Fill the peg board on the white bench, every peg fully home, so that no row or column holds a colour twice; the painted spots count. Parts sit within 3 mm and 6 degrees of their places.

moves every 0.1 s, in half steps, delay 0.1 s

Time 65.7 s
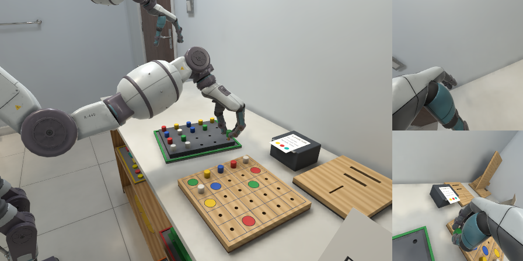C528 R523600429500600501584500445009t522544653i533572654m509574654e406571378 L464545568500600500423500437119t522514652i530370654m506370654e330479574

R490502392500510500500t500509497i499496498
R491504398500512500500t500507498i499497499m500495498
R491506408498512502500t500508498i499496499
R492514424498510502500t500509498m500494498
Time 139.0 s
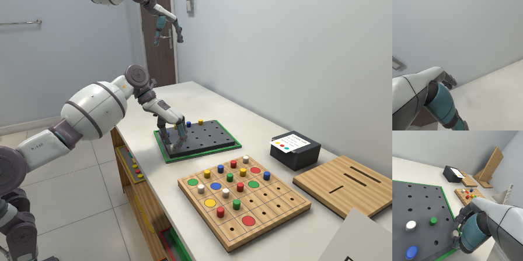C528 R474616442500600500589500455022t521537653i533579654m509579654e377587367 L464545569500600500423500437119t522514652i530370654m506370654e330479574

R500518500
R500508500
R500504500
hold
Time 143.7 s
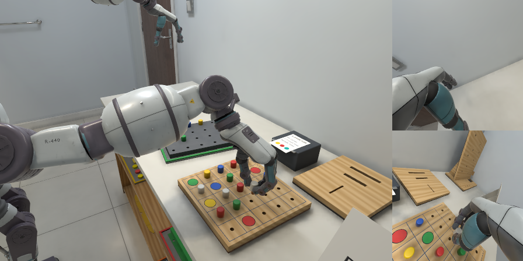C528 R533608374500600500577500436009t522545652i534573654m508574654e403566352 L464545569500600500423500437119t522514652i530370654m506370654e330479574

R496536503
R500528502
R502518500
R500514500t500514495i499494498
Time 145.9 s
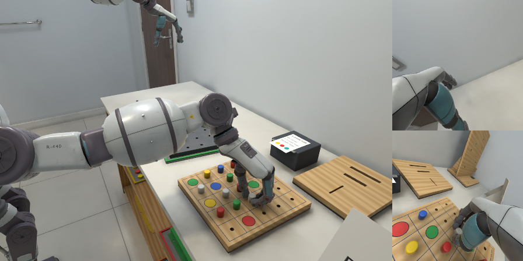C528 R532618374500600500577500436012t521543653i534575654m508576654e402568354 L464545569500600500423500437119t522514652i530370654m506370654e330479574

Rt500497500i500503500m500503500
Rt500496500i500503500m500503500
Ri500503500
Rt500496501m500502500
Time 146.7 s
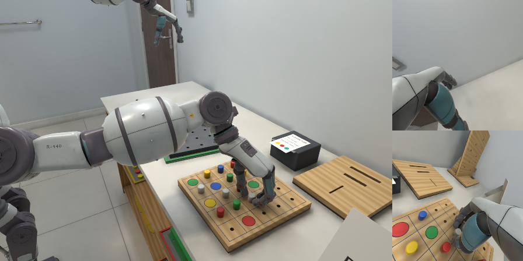C528 R532615374500600500577500436021t521538653i534579654m508580654e402568353 L464545569500600500423500437119t522514652i530370654m506370654e330479574

R490436520t500499500i500500501
R482438542500498500500m501500501e506494501
R473450569500496500500t500499500e504502511
R465470589500494502500e501510524
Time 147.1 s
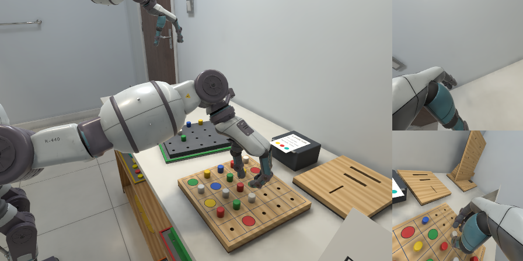C528 R529603382501600500578499437021t521538653i534579655m509579655e403567353 L464545568500600500423500437119t522514652i530370654m506370654e330479574

R462488602500494502500
R461496606500494502500
R461498606500494502500
R458500605500494502500
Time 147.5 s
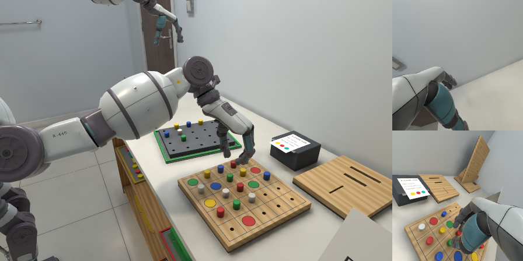C528 R521601403500600500580500440021t521537653i534579655m509579655e402571362 L464545569500600500423500437119t522514652i530370654m506370654e330479574

R458500605500494500500e495516546
R458500603500494500500e497514546
R458500605500494500500e498514549
R460502604500494502500e497514556
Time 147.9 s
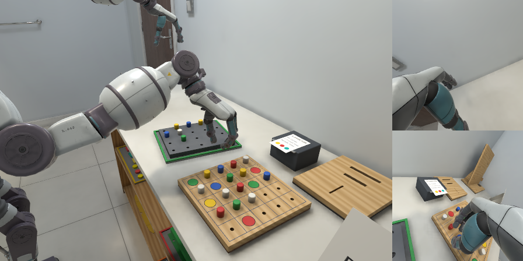C528 R513601424501600500583499444021t521537653i534579655m509579655e401575371 L464545569499600500423500437119t522514652i530370654m506370654e330479574

R460500604500494502500e498512558
R460498604500494502500e498510560
R458500605500494500500e496510560
R458502605500494500500e495508562
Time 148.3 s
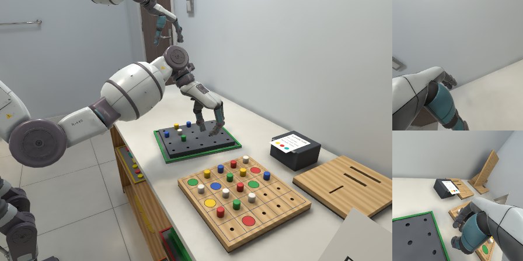C528 R504601445500600500585500447021t521537653i534579655m509579655e400577383 L464545569499600500423500437119t522514652i530370654m506370654e330479574

R458498605500494500500e495506564
R458500605500494502500e495504564
R458502605500494502500e495502566
R460500604500494500500e493500567
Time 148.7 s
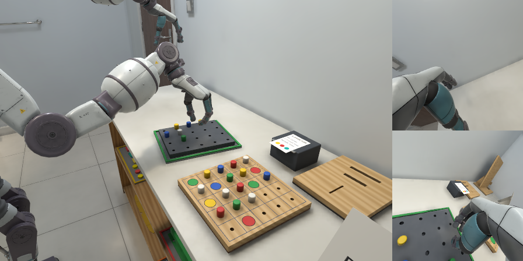C528 R496601466500600500587500451021t521537653i534579655m509579655e399578396 L464545569499600500423500437119t522514652i530370654m506370654e330479574

R461502600500494500500e493500565
R464514591500494500500e489500557
R471524575500494500500
R479530557502496500500
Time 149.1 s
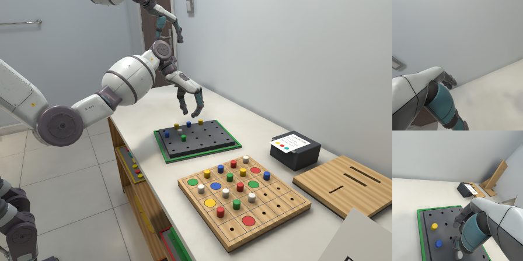C528 R489603485500600500589500454021t521537653i534579655m509579655e397578408 L464545569500600500423500437119t522514652i530370654m506370654e330479574

R486536533
R491536516
R499524506500498500500
R500516500
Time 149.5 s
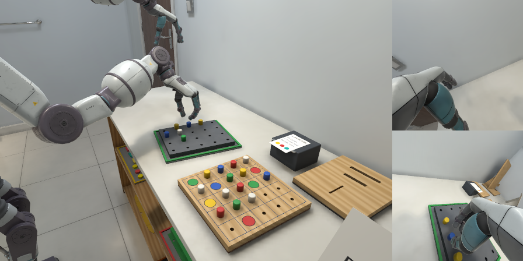C528 R487609490500600500589500455021t521537653i534579655m509579655e395579411 L464545569500600500423500437119t522514652i530370654m506370654e330479574

hold
R500504500
hold
R500500500
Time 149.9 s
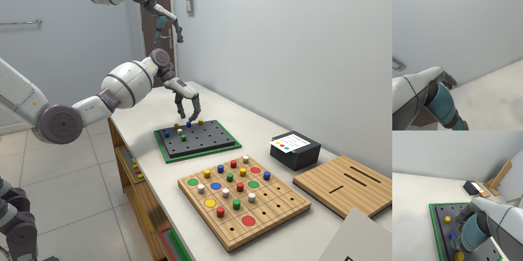C528 R487611490500600500590500456021t521537653i534579655m509579655e394579411 L464545569500600500423500437119t522514652i530370654m506370654e330479574

hold
R500502500
R502518502
R502532502
R502536500
R500528502
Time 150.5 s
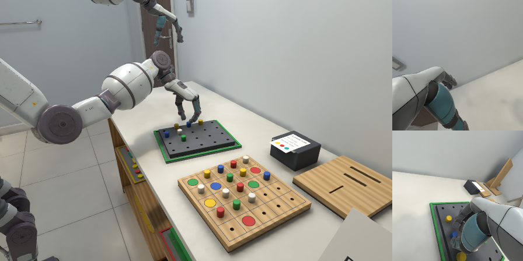C528 R487615490500600500590500456021t521537653i534579655m509579655e394580411 L464545569500600500423500437119t522514652i530370654m506370654e330479574

R500518500
R498510500
R500504500
hold
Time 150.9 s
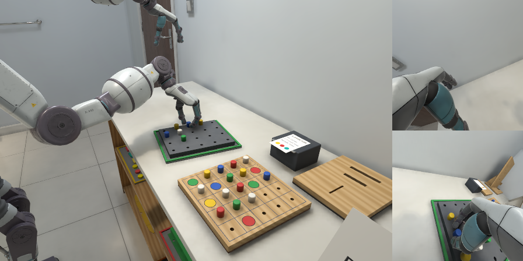C528 R487618490500600500590500456021t521537653i534579655m509579655e393580411 L464545569500600500423500437119t522514652i530370654m506370654e330479574

hold
hold
Rt500503500i500496500m500496500
Rt500504500i500495500m500494500
Ri500495500m500494500
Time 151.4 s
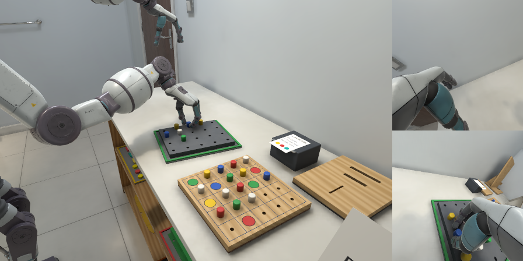C528 R487618490500600500590500456016t521539653i534576655m509576655e393580411 L464545569500600500423500437119t522514652i530370654m506370654e330479574

Rt500504501i500497500
Rt500503499i500498499m500497498
Rt501512496i499495498m499493496
R500494500t502517494i499493497m499491496
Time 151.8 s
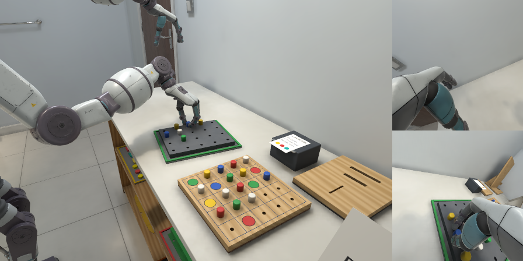C528 R487618490500600500590500456011t522541653i534572654m509574654e393580411 L464545569500600500423500437119t522514652i530370654m506370654e330479574

R500484500t501510497i499496499m499494498
R500468500t500510497i499495499m500493497
R500454498e514492497
R502442489e518492490
